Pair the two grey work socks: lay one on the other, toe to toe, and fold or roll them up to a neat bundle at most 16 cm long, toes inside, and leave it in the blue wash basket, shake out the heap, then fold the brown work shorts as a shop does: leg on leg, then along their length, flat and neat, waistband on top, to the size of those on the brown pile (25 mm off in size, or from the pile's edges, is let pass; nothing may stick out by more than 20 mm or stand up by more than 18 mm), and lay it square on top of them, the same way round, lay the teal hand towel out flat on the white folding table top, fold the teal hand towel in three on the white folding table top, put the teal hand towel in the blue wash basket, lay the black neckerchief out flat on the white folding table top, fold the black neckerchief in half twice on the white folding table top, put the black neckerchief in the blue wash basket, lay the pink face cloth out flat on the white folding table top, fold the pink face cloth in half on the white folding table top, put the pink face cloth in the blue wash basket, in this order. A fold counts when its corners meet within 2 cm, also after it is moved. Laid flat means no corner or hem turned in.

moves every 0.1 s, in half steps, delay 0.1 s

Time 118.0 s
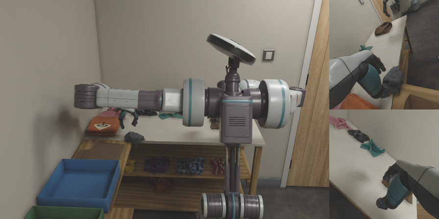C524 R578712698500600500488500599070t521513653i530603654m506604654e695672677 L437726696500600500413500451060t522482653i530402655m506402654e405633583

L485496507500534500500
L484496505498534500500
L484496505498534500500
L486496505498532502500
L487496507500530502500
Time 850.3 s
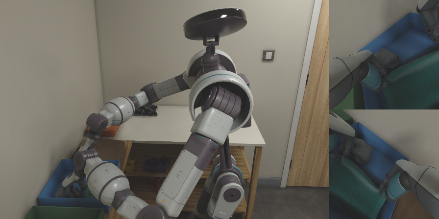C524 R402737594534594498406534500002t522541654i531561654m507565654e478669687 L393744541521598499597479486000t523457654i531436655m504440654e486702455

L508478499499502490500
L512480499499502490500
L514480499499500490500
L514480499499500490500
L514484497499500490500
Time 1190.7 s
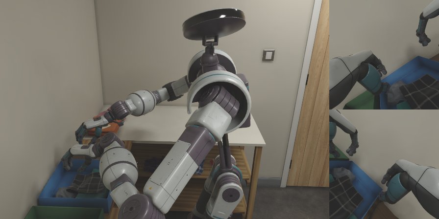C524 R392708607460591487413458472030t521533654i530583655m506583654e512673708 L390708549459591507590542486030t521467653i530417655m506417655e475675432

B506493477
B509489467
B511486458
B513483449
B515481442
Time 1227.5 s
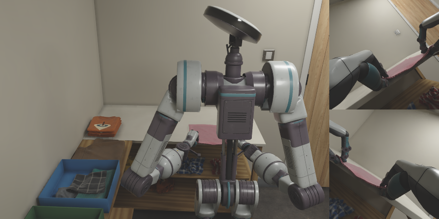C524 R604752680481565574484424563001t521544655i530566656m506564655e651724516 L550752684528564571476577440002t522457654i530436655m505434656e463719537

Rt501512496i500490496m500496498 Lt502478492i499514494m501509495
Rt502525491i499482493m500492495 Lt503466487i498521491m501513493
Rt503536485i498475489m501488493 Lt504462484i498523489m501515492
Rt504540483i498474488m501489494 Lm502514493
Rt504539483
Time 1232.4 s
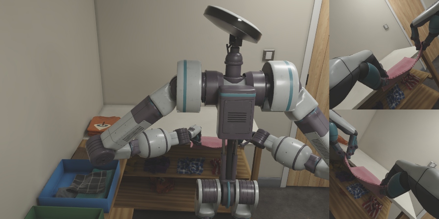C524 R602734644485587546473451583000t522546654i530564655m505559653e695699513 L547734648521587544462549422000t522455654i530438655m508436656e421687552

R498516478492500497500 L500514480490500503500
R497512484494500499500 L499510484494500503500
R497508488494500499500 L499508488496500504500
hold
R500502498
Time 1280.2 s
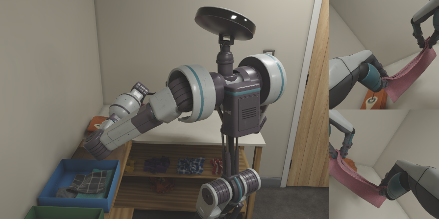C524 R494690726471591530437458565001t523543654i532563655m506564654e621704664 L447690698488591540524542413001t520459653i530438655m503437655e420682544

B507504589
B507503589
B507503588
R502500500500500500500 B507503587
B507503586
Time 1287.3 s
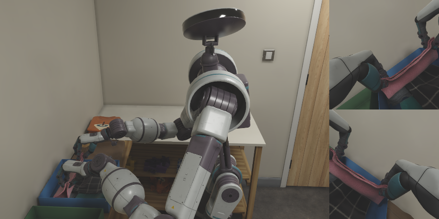C524 R386724596453588495412453491000t524543654i532564655m506563654e528719662 L382724541454588511585547478001t519459653i530438655m503437655e500699436

R520514500500500502500 L520514498500498502500
R518516500500500502500 L520516498e520504496
R518518500500500504500 L520516498502498502500e521504494
R520516498500502504500 L518516498502500504500
R522520498 L520520498500500504500
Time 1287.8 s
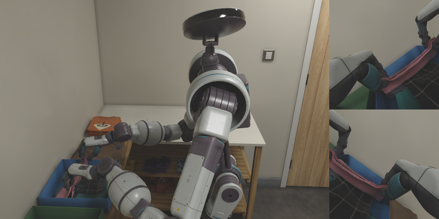C524 R391728596451587495414451491000t524543654i532564655m506563654e535721661 L387728541452587512585549480001t519459653i530438655m503437655e505700435

R518514498500502504500 L518514498500498504500
R518514500 L518512500
R520518500500500504500 L520518500502498502500
R520514500502500504500 L520516500502498504500
R520516498 L520516498
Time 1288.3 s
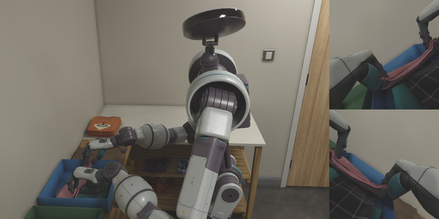C524 R395732595448585495415448492000t524543654i532564655m506563654e543723659 L392732541450586512583552481001t519459653i530438655m503437655e512703436

R520514498500502504500 L520514498500500504500
R520516500 L518516498
R520516500500500502500 L518516498500500502500
R514510499 L514510499
R510510499 L512510499
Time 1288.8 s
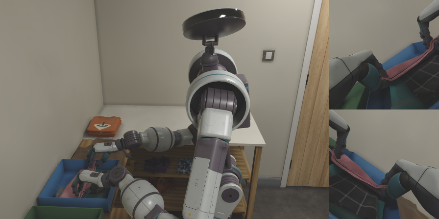C524 R401735595446584495416446493000t524543654i532564655m506563654e550724657 L396736540448584512582554481001t519459653i530438655m503437655e517705435

R508508501500500502500 L508506499500498502500
hold
hold
hold
hold
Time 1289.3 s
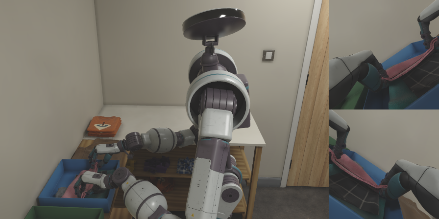C524 R402736595445584495417445493000t524543654i532564655m506563654e552724657 L398737540447584511582554482001t519459653i530438655m503437655e519706436

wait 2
L502502500
R502502498 L502504500
R504504498 L504506498
R504506498 L504506498
R504504500500502500500 L506508499502502500500
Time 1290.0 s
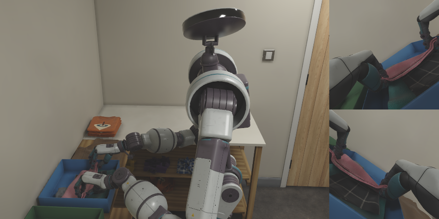C524 R402737595446584495417445493000t524543654i532564655m506563654e552724656 L398738540447584511582554482001t519459653i530438655m503437655e520706436

R504506500 L506510499
R506506499 L506510499
L504510500
R504504500 L504508500
Re500498504 Le496496496
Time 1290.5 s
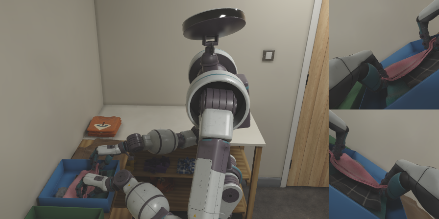C524 R403738594445584496417445494000t524543654i532564655m506563654e554725655 L400740540447584513582555481001t519459653i530438655m503437655e522706436

hold
R500500500 L500500498
hold
hold
hold
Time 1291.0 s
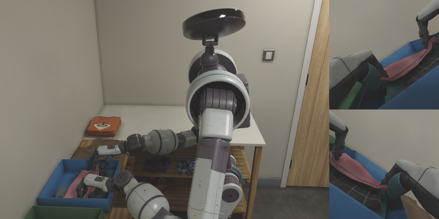C524 R404739594446584496416445494000t524543654i532564655m506563654e554725655 L400740540447584513582555481001t519459653i530438655m503437655e521706435

hold
R500502498500502498500t502535486i497478490m501493496 L500500498t506467488i499520491m503511494
R500502496t500519493i498493496m500503499 L502500496t504482494i500506497m502500497
R498500496t499499498i499512500m500514500 L500500496t503501499i500487501m502487500
R496496498t498489499i500512498m500514500 L496498498t502509500i500481501m501480501
R494496499t499486500i500518499m500517501 L494496501t502511500i500480500m501483499
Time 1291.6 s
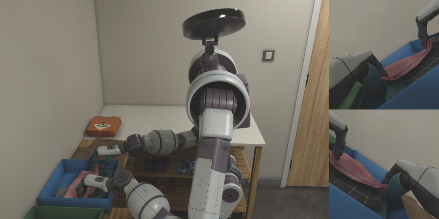C524 R404739594446584496416446494007t522544653i530570655m506572653e553725654 L400740539447584513582555481008t520458652i530431655m505428655e521706435

R494496499m500510501 L494496501t501509501i500487499m501491499
R494496499t500497501i500506501m500505501 L496496502t500503500i500496499m500498499
R494496499t500501500 L494496501498500500500m500501500
R494496499t500501500m500499500 L494496501t500499500
L496496502500500498500i500501500
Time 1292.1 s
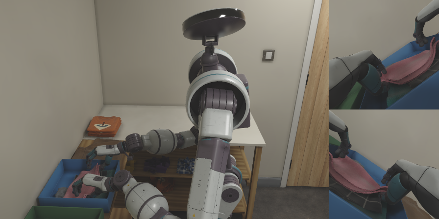C524 R402738594446584496416446494031t521532653i530584655m506584655e552725654 L399739540447584512582554481032t521468653i530416655m506416654e520705435

R502496498500500496500 L502496502500500496500
R510496499501500494500 L508498501499500494500
R512494499501500492500 L512498499497500492500
R514498499501500490500 L512498499497500490500
R512494499501500490500 L512498501499500490500
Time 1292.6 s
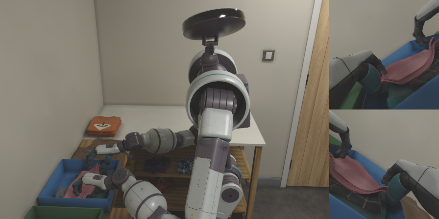C524 R404737593450587496414450494031t521533653i530584655m506583654e550725656 L400739540451587511584550480030t521467653i530417655m506417654e518704434

R512496499501500490500 L512498501499500490500
R510496499501500490500 L512498499497500490500
R512496497501500488500 L512496499497500490500
R512496497501500488500 L512498499497500490500
R512496497501500488500 L512498501499500488500
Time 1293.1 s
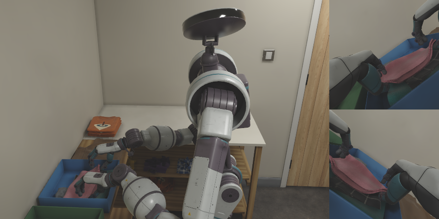C524 R407736593458591497409458494031t521533653i530584655m506583654e548724658 L404738539459591509588542480030t521467653i530417655m506417654e515702432

R512496499501500488500 L512498501497500488500
R512496499501500488500e485494513 L512496501497500488500
R512496501501500488500 L514496499497500488500
R512496501501500488500 L512496499497500488500
R512496499499500486500 L512494499497500486500
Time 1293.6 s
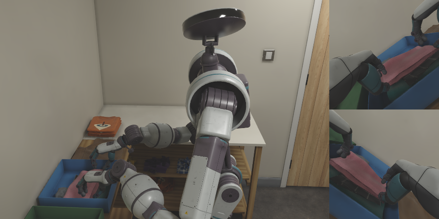C524 R411736593468595498406468493030t521533653i530584655m506583654e544722660 L407738539469595507592532479030t521467653i530417655m506417654e511700431

R512494497499500484500 L512494499497500484500
R508492497501500484500 L510492499497500486500
R508492499501500488500 L508492501497500490500e478488498
R506494501501500492500 L506492501e484490497
L502496500498500498500e492496499
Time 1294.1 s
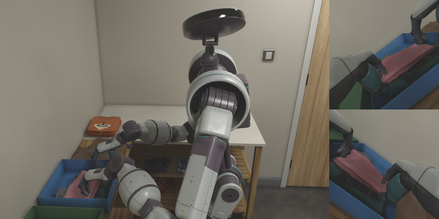C524 R414734592479598499402479493030t521533653i530584655m506583654e539722660 L410736539479598505595521478030t521467653i530417655m506417654e507697431

R500500500 Le498500502
hold
hold
hold
hold
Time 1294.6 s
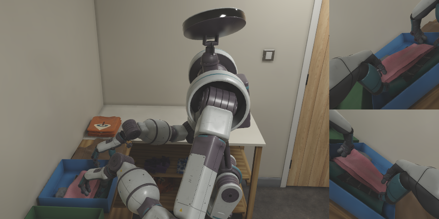C524 R414734592480598499402480493030t521533653i530584655m506583654e539722660 L411736539480598504595521478030t521467653i530417655m506417654e506697431

R498500500 L500502502
hold
hold
hold
R500496500500500502500t500499500i500501500m500502500 L498494500t500502500i500498500m500498500
R498490500t500495500i500505500m500505500 L498488500t500506500i500494500m500494500
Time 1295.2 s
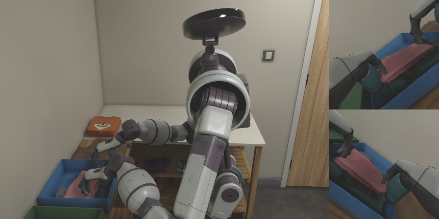C524 R414734592480598499402480493031t521533653i530584655m506583654e539722660 L411736539480598504595521478030t521467653i530417655m506417654e506697431

R498482500t500492500i500508500m500508500 L496480500502502500500t500509500i500491500m500491500
R496476500500498502500t500490500i500510500m500510500 L496474500t500511500i500490500m500490500
R496470502t500489500i500511500m500511500 L496468498502502502500t500511500i500489500m500489500
R496468502500498504500t500489500i500511500m500511500 L496466498t500511500i500489500m500489500
R498464502t500488500i500511500m500511500 L498464500500500504500t500511500i500489500m500489500
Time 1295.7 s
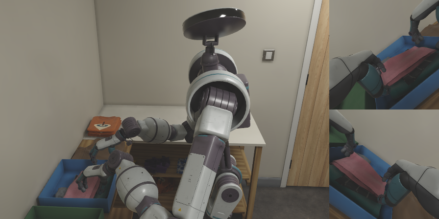C524 R413728593478598499403478492057t521520653i530597655m506597655e537721661 L410730539479598506595522477058t521481653i530403655m506402654e505695430

R500464500500498504500t500488500i500511500m500511500 L498462500500500504500t500511500i500489500m500489500
R500464502500498504500t500488500i500511500m500511500 L498462500502502504500t500511500i500489500m500489500
R500468502499496506500t500489500i500511500m500511500 L498462498502504504500t500511500i500489500m500489500
R502466504499496506500t500489500i500510500m500511500 L501464494502504504500t500511500i500490500m500489500
R503466506499496506500t500489500i500510500m500511500 L503464492501504506500t500512500i500490500m500490500
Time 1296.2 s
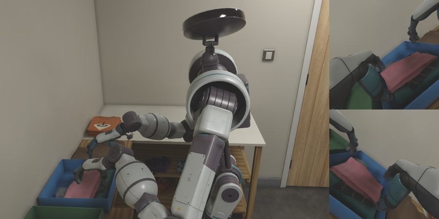C524 R413719593474596497404474490093t521502654i530615655m506615655e535720663 L409720539475597507594526476094t521498653i530384655m506385654e503693428

R505468508499496506500t500489499m500510500e500490524 L505464492503506506500t500511499m500490500e500476476
R507468511499494508500t500490498i499507499m500510500 L505464490503506508500t501509498i500491499m500490500e502474474
R507468513499494508500i500507499 L503464488501504508500
R507466513497496508500 L505464488501504506500
R507468513497496508500 L505464488503506506500
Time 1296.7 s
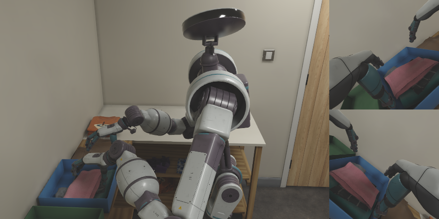C524 R414711595468595496406467486119t521487652i530629654m506630655e536717669 L410711536470595509591532473119t522513652i530371654m506370654e504687422

R507468513499494508500 L505466486503508508500t500501500
R507468513499494508500 L505470484503508508500
R507468517497494508500 L505468484503508508500
R509468517497494508500 L505468484503508508500
R510470519499494510500 L506468482503508508500
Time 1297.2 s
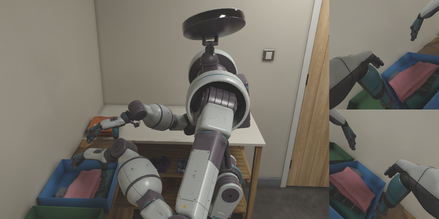C524 R416702599461592492410461482119t521486652i530628654m506630655e539714676 L411702533464592514586539468119t522514652i530371654m506370654e508679414

R508472519499494508500 L506472482503506508500
R509476515497494506500 L505476484503506506500
R505480512497496506500 L505482488502504504500
R503488510500498504500 L503488492502504504500
R501494506500498502500 L502496496
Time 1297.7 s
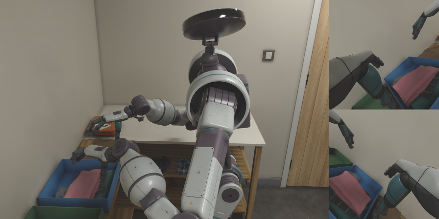C524 R418696603456589489413455479119t521486652i530628654m506630655e542710682 L412695529459590518582545464119t522514652i530371654m506370654e511672408

L500498498
hold
hold
hold
hold
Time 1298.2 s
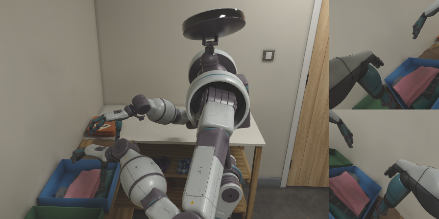C524 R418695603456589489414454478119t521486652i530628654m506630655e542709683 L412695529459589519581545464119t522514652i530371654m506370654e512671407

hold
hold
hold
hold
hold
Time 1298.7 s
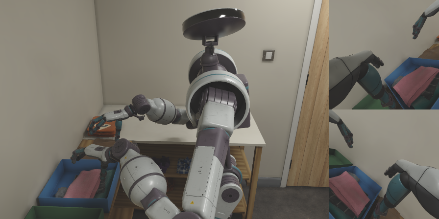C524 R418695603456589489414454478119t521486652i530628654m506630655e542709683 L412695529459589519581545464119t522514652i530371654m506370654e512671407

hold
hold
hold
hold
hold
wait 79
done
